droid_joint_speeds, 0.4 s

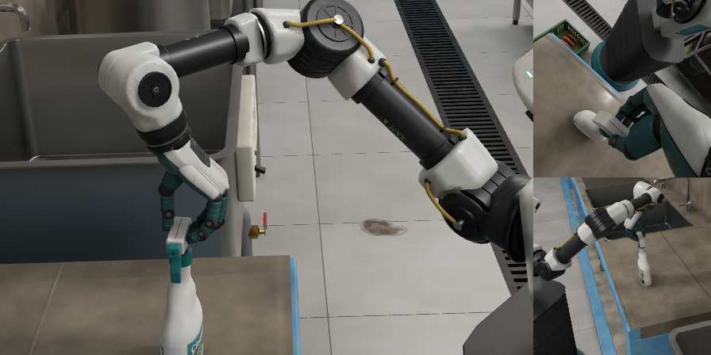R joints 4 136 73 -35 104 28, 449 -428 265, 26 -20 -94, -74 59 -33, 19, tips 16 24 124, 20 59 125, 4 57 125, -12 53 121, -28 55 109. Torso joints 116. Camera 1082 405 907, -60 -64 -48, -71 70 -4

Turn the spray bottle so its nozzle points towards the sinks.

[-0.14, 0.03, -0.19, 0.03, 0.03, -0.12, 0.68, -0.001, -0.097, 0.029, 0.001, 0.064, 0.017, -0.002, 0.041, 0.009, 0.000, 0.030, 0.002, -0.001, 0.027, 0.000, 0.000]
